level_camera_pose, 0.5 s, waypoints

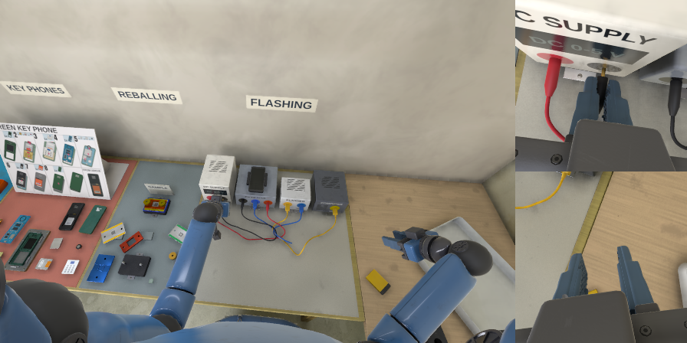R 419 735 278, -23 83 51, 91 0 42, 34. L -141 845 456, 5 80 59, 100 0 -9, 10. Base. Camera 896, 0 81 59, 100 0 0
R605684319477583551591500542034 L465711364505580559600500491010 B500500500

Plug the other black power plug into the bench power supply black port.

R605684320477583551591500542034 L465711370505579561600500491000
